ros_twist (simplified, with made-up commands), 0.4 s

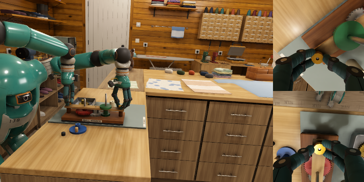R 398 42 968, -1 -1 -100, -45 89 0, 14, tips 0 -16 145, 12 14 147, -12 16 146. L 630 131 966, 0 0 -100, -95 32 0, 13, tips 0 16 145, 12 -14 146, -12 -15 146. Base. Camera 998 -664 1298, -33 90 -28, 93 36 6

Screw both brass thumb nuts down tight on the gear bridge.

right_twist: {linear: {x: 0.000, y: 0.002, z: 0.003}, angular: {x: 0.00, y: -0.01, z: 0.53}}
right_gripper: {position: 0.018}
right_thumb: {thumb_x: 0.000, thumb_y: -0.032, thumb_z: 0.010}
right_index: {index_x: 0.000, index_y: 0.027, index_z: 0.008}
right_middle: {middle_x: 0.000, middle_y: 0.027, middle_z: 0.007}
left_twist: {linear: {x: 0.000, y: -0.001, z: 0.001}, angular: {x: 0.00, y: 0.00, z: 0.53}}
left_gripper: {position: 0.017}
left_thumb: {thumb_x: 0.000, thumb_y: 0.040, thumb_z: 0.014}
left_index: {index_x: 0.000, index_y: -0.035, index_z: 0.011}
left_middle: {middle_x: 0.000, middle_y: -0.035, middle_z: 0.011}
cmd_vel: {linear: {x: 0.000, y: 0.000}, angular: {z: 0.000}}
